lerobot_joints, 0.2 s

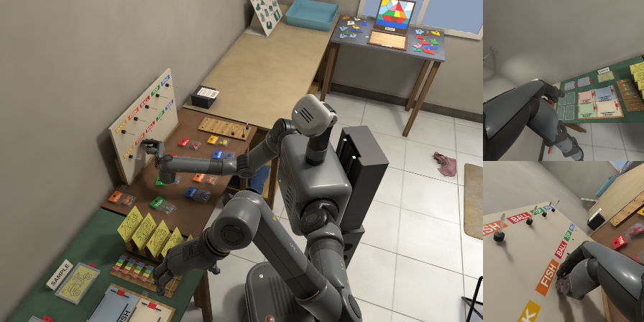R joints 23 16 8 74 107 65 -9, 671 -520 933, 84 -54 0, -54 -84 0, 5, tips 16 35 123, 24 55 125, 6 57 124, -13 51 121. L joints 57 97 -3 105 98 -103 31, 463 389 1356, 0 0 -100, -100 0 0, 96, tips 17 13 122, 29 -106 123, 6 -107 125, -18 -107 121. Torso joints 652. Base. Camera 414 778 2098, -11 -69 -71, -99 15 1
{"right_j1.pos": 23.1, "right_j2.pos": 16.1, "right_j3.pos": 7.8, "right_j4.pos": 74.0, "right_j5.pos": 107.3, "right_j6.pos": 65.2, "right_j7.pos": -9.4, "right_grip.pos": 5, "right_thumb_x.pos": 16.4, "right_thumb_y.pos": 35.2, "right_thumb_z.pos": 122.7, "right_index_x.pos": 24.2, "right_index_y.pos": 55.5, "right_index_z.pos": 124.8, "right_middle_x.pos": 5.6, "right_middle_y.pos": 57.5, "right_middle_z.pos": 124.4, "right_ring_x.pos": -12.9, "right_ring_y.pos": 51.2, "right_ring_z.pos": 121.1, "left_j1.pos": 56.7, "left_j2.pos": 97.3, "left_j3.pos": -3.1, "left_j4.pos": 105.4, "left_j5.pos": 98.2, "left_j6.pos": -103.1, "left_j7.pos": 30.5, "left_grip.pos": 100, "left_thumb_x.pos": 16.8, "left_thumb_y.pos": 12.6, "left_thumb_z.pos": 122.0, "left_index_x.pos": 29.1, "left_index_y.pos": -106.0, "left_index_z.pos": 123.5, "left_middle_x.pos": 5.6, "left_middle_y.pos": -106.9, "left_middle_z.pos": 124.6, "left_ring_x.pos": -18.0, "left_ring_y.pos": -107.0, "left_ring_z.pos": 121.0, "t1.pos": 652.1, "forward.pos": 0.0, "left.pos": 0.0, "turn_left.pos": 0.0}

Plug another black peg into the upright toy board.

{"right_j1.pos": 26.0, "right_j2.pos": 17.6, "right_j3.pos": 7.2, "right_j4.pos": 69.1, "right_j5.pos": 107.8, "right_j6.pos": 64.7, "right_j7.pos": -7.4, "right_grip.pos": 0, "right_thumb_x.pos": 21.0, "right_thumb_y.pos": 64.6, "right_thumb_z.pos": 109.3, "right_index_x.pos": 23.3, "right_index_y.pos": 37.7, "right_index_z.pos": 116.4, "right_middle_x.pos": 5.6, "right_middle_y.pos": 45.3, "right_middle_z.pos": 118.3, "right_ring_x.pos": -13.0, "right_ring_y.pos": 51.1, "right_ring_z.pos": 121.1, "left_j1.pos": 58.6, "left_j2.pos": 96.2, "left_j3.pos": -4.9, "left_j4.pos": 105.2, "left_j5.pos": 97.3, "left_j6.pos": -103.6, "left_j7.pos": 30.8, "left_grip.pos": 100, "left_thumb_x.pos": 16.8, "left_thumb_y.pos": 12.6, "left_thumb_z.pos": 122.0, "left_index_x.pos": 29.1, "left_index_y.pos": -106.0, "left_index_z.pos": 123.5, "left_middle_x.pos": 5.6, "left_middle_y.pos": -106.9, "left_middle_z.pos": 124.6, "left_ring_x.pos": -18.0, "left_ring_y.pos": -107.0, "left_ring_z.pos": 121.0, "t1.pos": 652.0, "forward.pos": 0.1, "left.pos": 0.0, "turn_left.pos": 0.0}
